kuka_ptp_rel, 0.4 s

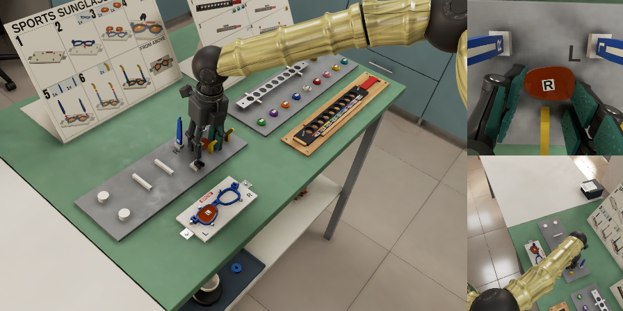R joints 130 40 26 85 -53 -62 46, 828 -436 20, 1 0 -100, -47 -88 0, 48. Torso joints 527. Camera 446 314 802, 27 -67 -70, -88 -46 10

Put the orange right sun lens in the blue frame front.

PTP_REL {A1 2.41, A2 0.11, A3 0.41, A4 0.02, A5 0.60, A6 -2.58, A7 -0.14}
GRIP(38.5)
SET_torso({t1 1.0})
